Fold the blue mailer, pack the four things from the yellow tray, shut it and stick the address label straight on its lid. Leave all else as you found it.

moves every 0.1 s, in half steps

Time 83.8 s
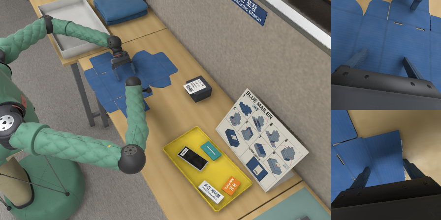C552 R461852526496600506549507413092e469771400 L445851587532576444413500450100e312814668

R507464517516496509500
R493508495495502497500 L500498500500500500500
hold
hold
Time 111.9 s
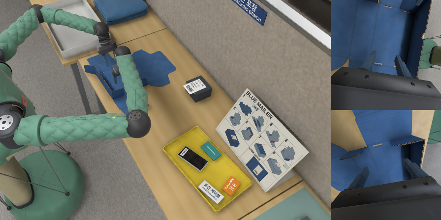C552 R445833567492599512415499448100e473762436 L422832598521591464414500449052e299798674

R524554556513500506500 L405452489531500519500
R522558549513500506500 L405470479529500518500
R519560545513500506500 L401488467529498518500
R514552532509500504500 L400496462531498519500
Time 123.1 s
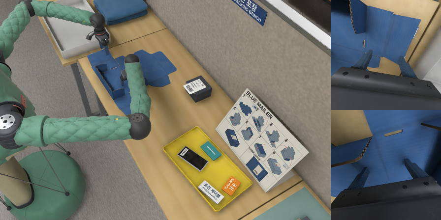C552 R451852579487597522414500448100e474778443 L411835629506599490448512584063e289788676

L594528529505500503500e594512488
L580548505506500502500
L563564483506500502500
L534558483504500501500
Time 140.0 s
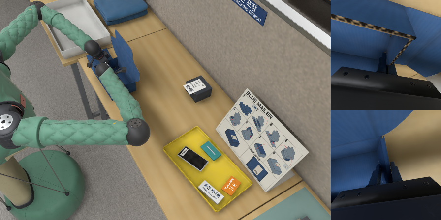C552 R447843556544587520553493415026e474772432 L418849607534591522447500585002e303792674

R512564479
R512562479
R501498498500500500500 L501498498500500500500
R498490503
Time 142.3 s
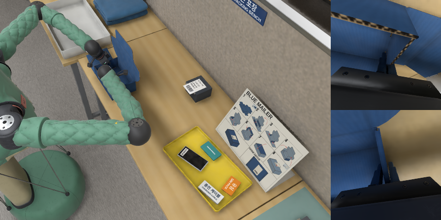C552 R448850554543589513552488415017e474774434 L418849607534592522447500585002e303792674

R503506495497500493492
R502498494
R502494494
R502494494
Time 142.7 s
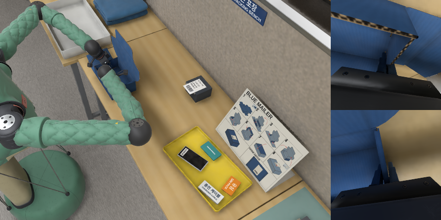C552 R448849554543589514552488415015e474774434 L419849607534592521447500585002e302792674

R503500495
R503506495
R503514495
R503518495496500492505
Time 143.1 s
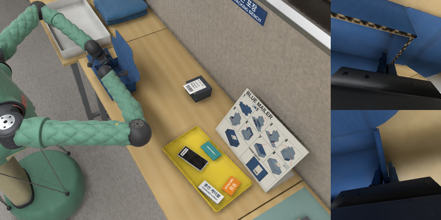C552 R448849554542589515552489415015e474775433 L419849607534592521447500585002e302792674

R502520497494500491510
R502526497
R502526497
hold
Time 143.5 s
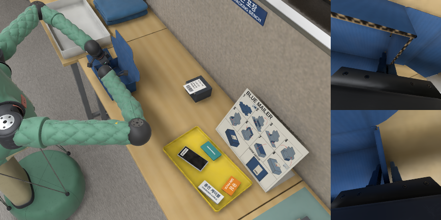C552 R448850554543590512552487416025e474774434 L418849607534592521447500585002e303792674

R502524497
R504524498501502491490
hold
hold
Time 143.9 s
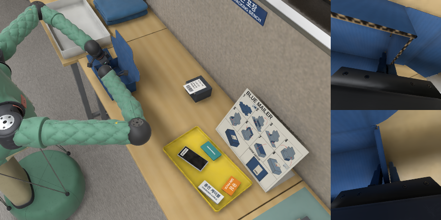C552 R448850554542590512552486416018e474774435 L418849607534592521447500585002e303792674

hold
hold
R504522498501502491496
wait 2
L500498497500500500520
hold
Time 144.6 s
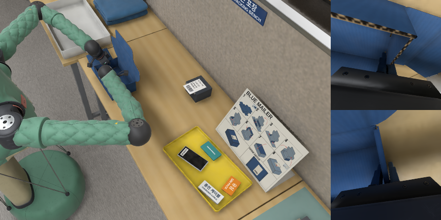C552 R448850554542590512552487415017e474775434 L418849607534592521447500585002e303792674

hold
hold
L498496499501500498504
R504520501 L500490497
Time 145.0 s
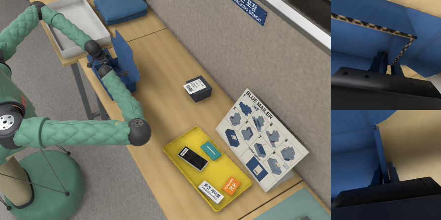C552 R448850554542590512552488415017e474775434 L418849607534591521447500585026e302792674

R504514501500500490510 L500484497
R504508501 L501482498
R504502501 L498476499
L487444494
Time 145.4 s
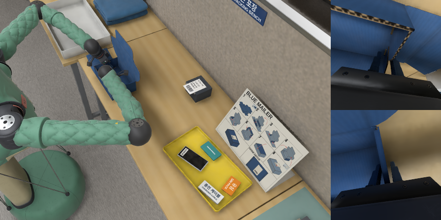C552 R448850554542590512552487415027e474774434 L418845607534591522447500585026e302791675

R504504498501500491500 L474412492499500502474
R502504497502500494492 L460408511498502506500
L450432536495502511500
L445464564490500515500
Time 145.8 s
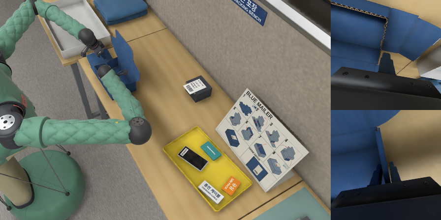C552 R448850554544589512552486416020e474774435 L411829610531593520448500585000e294783676

L443490585486500520500
L446506591487502522500e424488503
L452508593487502522500
L453512592487500522500
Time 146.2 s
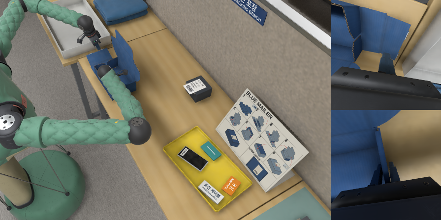C552 R448850554544589512552486416019e474774435 L399829629517598509449501586000e276780677

L457522585487500522500
L475554560489502522500
L493582534490500518500
L503578510496500509500
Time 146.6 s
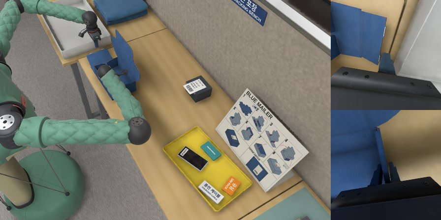C552 R448850554544589512552486416019e474774435 L394840643502600500449501586000e271784677

L502556497499500502500e516518499
L506530485492500494500e506512499
L512508476482500487512e496506499
L513490475479500481500
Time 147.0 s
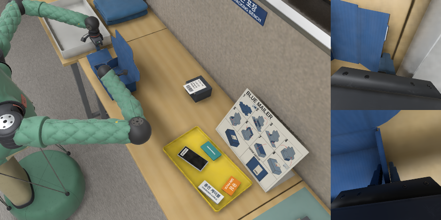C552 R448850554544589512552486416020e474774435 L395849641505600493449509586000e271786677

L513470478480498476536
L512460472480498473500
L517454465478496472537
L520448465479494471500
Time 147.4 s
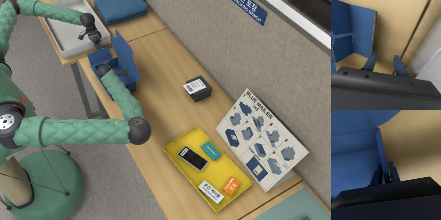C552 R448850554544589512552486416019e474774435 L398841636523595478451531582057e263786676

L522448462480494469500
L526458452483492469500
L531470446485490470500
L539480434487488469500
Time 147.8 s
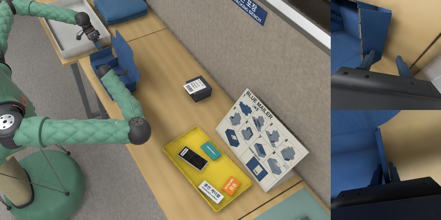C552 R448850554544589512552486416020e474774435 L403833628542585469455549575060e257786675

L542488429492486470500
L541496428497486473500e527512504
L538502432500486476500e537516504
L535504436503488482500
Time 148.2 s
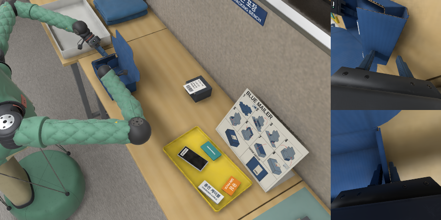C552 R448850554544589512552486416020e474774435 L413831613564572472460562567060e261788676

L529506445504492491500
L523506457503496495500
L516506470
L507504483
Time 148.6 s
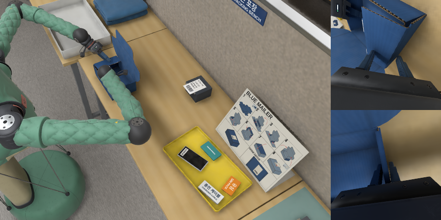C552 R448850554544589512552486416020e474774435 L418833604569569476460563566060e269792676

hold
hold
hold
L501506496515500510495
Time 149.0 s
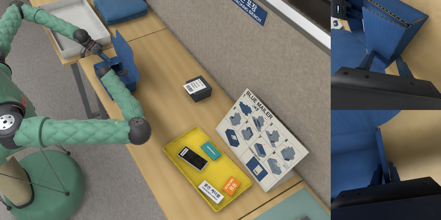C552 R448850554544589512552486416020e474774435 L418833603568569476460562567061e270793676

L503514492529500518490
L506516492533502519500
L503518492532502520490
L501518496534500521494
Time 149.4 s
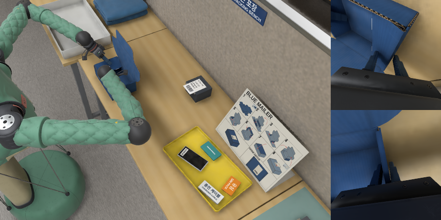C552 R448850554544589512552486416020e474774435 L419837603557582495453538580042e281792676

L502518494534500521497e581492496
L501520496532500520497e578492494
L498516499532500520483e577492491
L497516500532500520500
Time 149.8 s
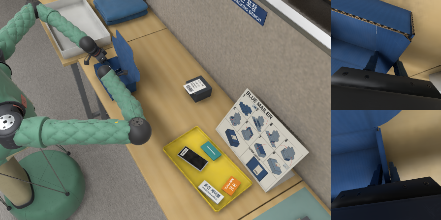C552 R448850554544589512551486415020e474774435 L419841603544588516449510585034e297790676

L498518503531500519481
L494520505524500514500
L490526510516500511490
L489528512515500510493
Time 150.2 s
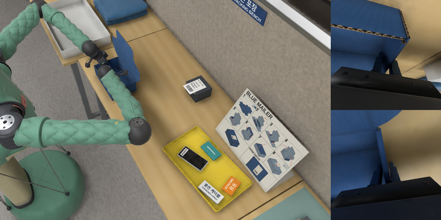C552 R448850554544589512552486415020e474774435 L417844606535588530449491586017e305788674

L492528511513500509491
L493526510510500507495
L495526507
L497528505
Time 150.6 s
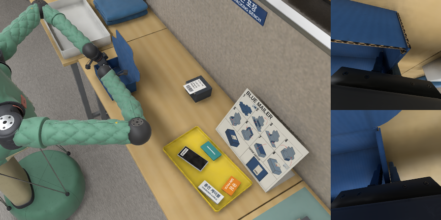C552 R448849554544589512552486416019e474774435 L416847607533588533450487586016e306789674

hold
L498516503
L498514503505498503494
L497514505
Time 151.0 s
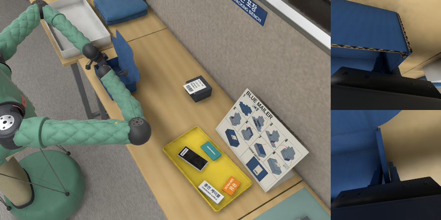C552 R448850554544589512552486416019e474774435 L416847607534588533450487586016e306790674

L497516505
L497522505
L497528505507498505510
L497534505
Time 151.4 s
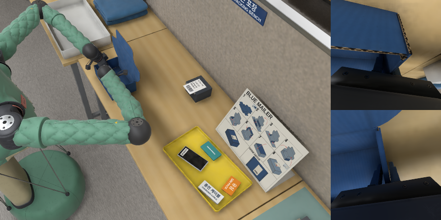C552 R448850554544589512552486416019e474774435 L416848607534588532450488586016e306790674

L498536503507498505497
L498534503508498503491
L499534504
hold
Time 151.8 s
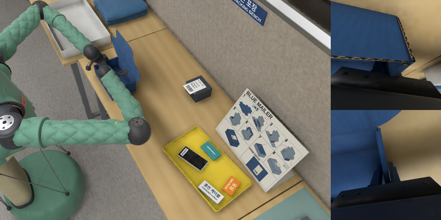C552 R448850554544589512552486416019e474774435 L416850607531589532450486586018e307791674

hold
hold
L501530506507498497496
hold
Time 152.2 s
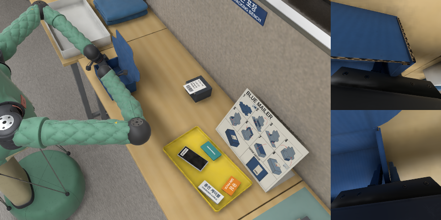C552 R448850554544589512552486416019e474774435 L416850606531589532450486586018e307791674

hold
hold
L502532504
L502534504
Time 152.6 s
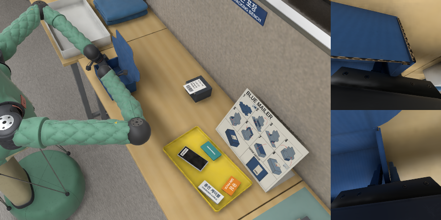C552 R448850554544589512552486416019e474774435 L416850606531590532450487585018e307791674

hold
L502534504
hold
hold
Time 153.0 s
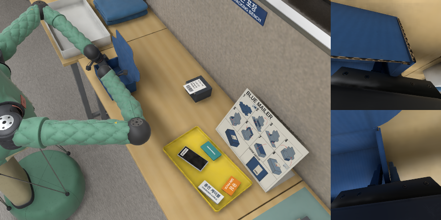C552 R448850554544589512552486416019e474774435 L416850606530590532450487585017e307791674

hold
R503500500 L507512505511500495510
R506492499501502496510 L510492507511502495512
R506486499 L511484505
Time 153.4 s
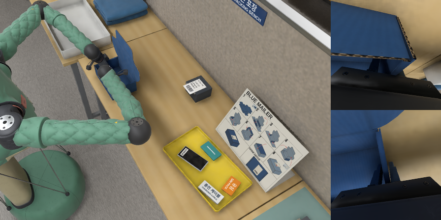C552 R449849554545588512551485415022e474774435 L417849607531589533450485586029e307791674

R498478499 L506476499506500495500
R481448492 L486444485
R470418484 L472414478501498498500e500464503
R467406474 L472418478492490501500e500464503
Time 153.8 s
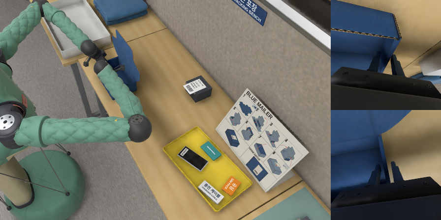C552 R445837552546588512551485415029e474768434 L414837605532589534449485585029e307786674

R477416467502502501500 L480444483480480503500
R504444446499508504500e495472448 L486460492475476504500
R531466429501514506500 L486462500472474505515
R544486416503518507500 L483464507472476505500
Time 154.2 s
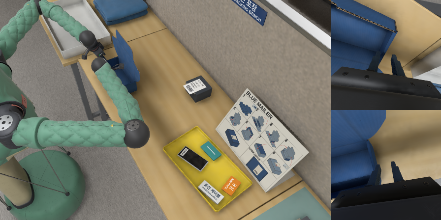C552 R448826540545589510545487412029e472761423 L410828604524595522435499576042e304782675

R549492412503522510540 L481466516472476505500
R551494414505524511540 L480472525474474506500
R553494418503526510540 L481478531474474506500
R558496421503526510540e478512413 L481480533472474505500
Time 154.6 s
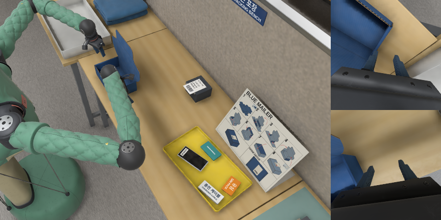C552 R459825522539592505529493405079e468764400 L406823610517598506422510561044e294781676

R562498429503524510500e477508425 L483480532473476503500
R565500431503524510500e477512432 L483480532473476503500
R570502432503524510500e477514440 L483480532475476504500
R569502433503524510500 L484480533474476506500
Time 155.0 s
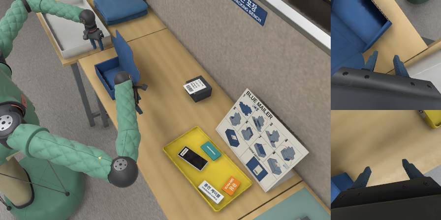C552 R474825508533595501512497401088e463765383 L403819617515598490412518543044e283781677

R570500432503524510500 L484480533472476505500
R570500432503524510500 L481480533472474505500
R566500434504524508500 L483480532475476504500
R567500432504524508500e479506461 L487478532475476504500
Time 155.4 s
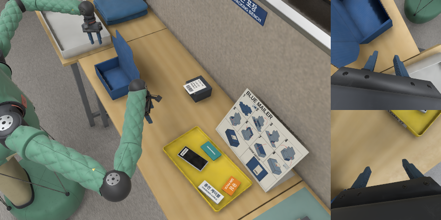C552 R487826495526596499496500400088e457768370 L400815623515596474405521525044e273782677

R566500434503524510500 L493476531472476505500
R568498435503524510500 L501474530472476505500
R569500433503524510500 L510472527473474503500
R570500432503524510500 L519470521473474503500
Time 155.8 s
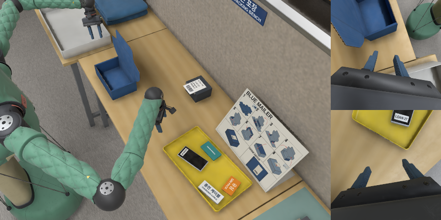C552 R504826479517598497476501403088e452769362 L401809631519588457402520499044e268782677

R567500432501524508500 L525472517474476506500
R566500434503524507500e494504491 L528472512474476506500
R568500435504524508500e496500495 L528472512473476503500
R566498434504522508500e496500495 L527472514473476503500
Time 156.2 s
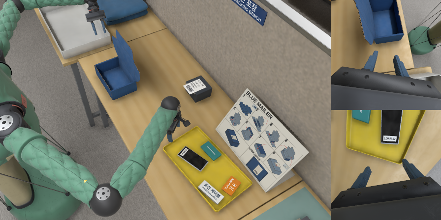C552 R519827465510599497459501409088e449770358 L407804634524579444403514478044e269782677

R567498432504524508500 L528472515472474505500
R568498435503524510500 L527472514473474503500e514504500
R568500435503524510500 L528472515473474503500e512500501
R565500436503522507500 L527472514473476503500
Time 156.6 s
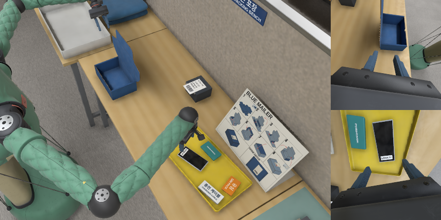C552 R533827451503600499444500417088e448770356 L413798637533568434409504458044e270783677

R560500439503522507500 L525474513475478504500
R539496462501514506500 L516482509483484503500
R512496486
hold
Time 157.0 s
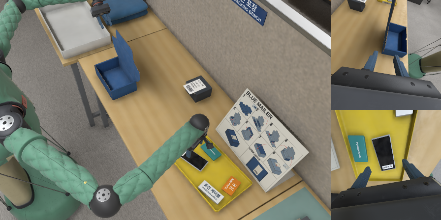C552 R540827444499600499437499422088e449771357 L417795639538562431413498450044e270784677

hold
hold
hold
R499498502
R497498505 L497498500
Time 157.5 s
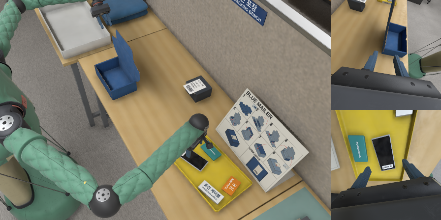C552 R540827444499600499437499422088e449771357 L417795639538562431413498450044e270784677

R495496504
hold
hold
hold
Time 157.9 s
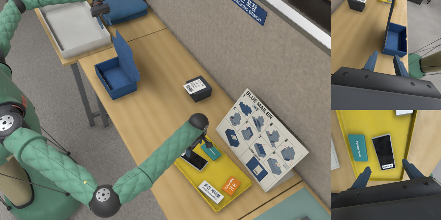C552 R540827445499600499437499422088e449771357 L416796639538562431413498450044e270784677

R499536502
R499574502
R499592502e510524514
R499586502e512520518
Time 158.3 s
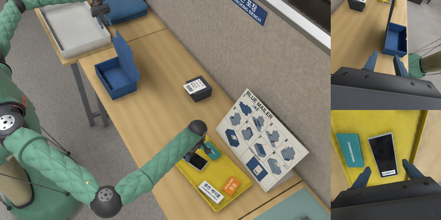C552 R540843446499600499437499422088e449775358 L417795639538562431413498450044e270783677

R499564502e510516514
R498542499
R498518499
R497506500
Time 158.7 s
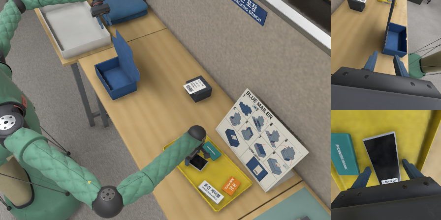C552 R540851446499600499437499422088e450777359 L416795639538562431413498450044e270784677

hold
hold
R498498499501500498470
hold
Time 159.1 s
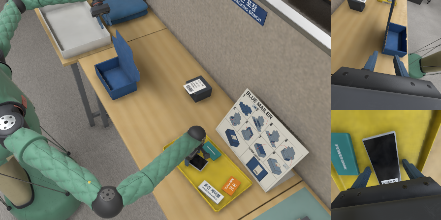C552 R540852446500600500437499422087e450777359 L416796639538562431413498450044e270784677

R498496499500500500500
hold
R497492500
R497478500
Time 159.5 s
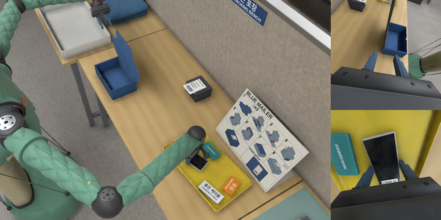C552 R540851446499600499437499422071e450777359 L416796639538562431413498450044e270784677

R497458500
R498430499
R498406499
R497394500
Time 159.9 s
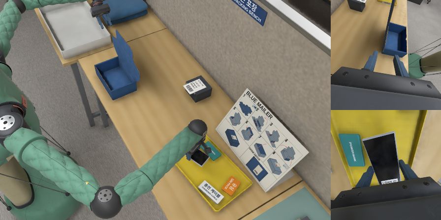C552 R540836445500600500437499422071e449774357 L416795639538562431413498450044e270783677

R497400500e508474513
R497436500e508482513
Re510494514
hold
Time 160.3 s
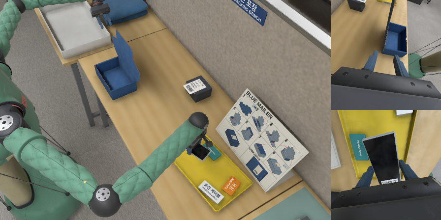C552 R540826446499600499437499422071e449771357 L416796639538562431413498450044e270783677

hold
R464494531500504500500
R428492564500510500500
R413492578500510500500
